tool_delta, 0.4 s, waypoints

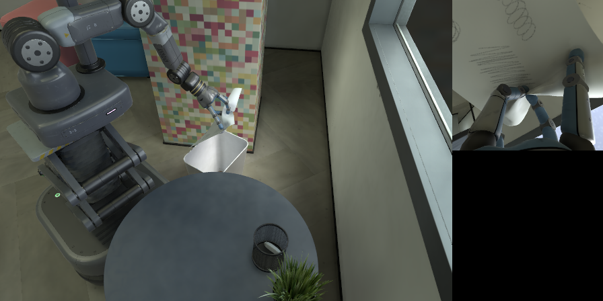R -11 744 912, 71 68 -17, 66 -73 -14, 0, tips 0 -6 121, 83 0 119, 0 5 119, -83 0 119. Camera 1247, -1 72 69, 100 2 0

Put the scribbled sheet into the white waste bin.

R498435532487488510500t500516488i502500499m500481486r499500499
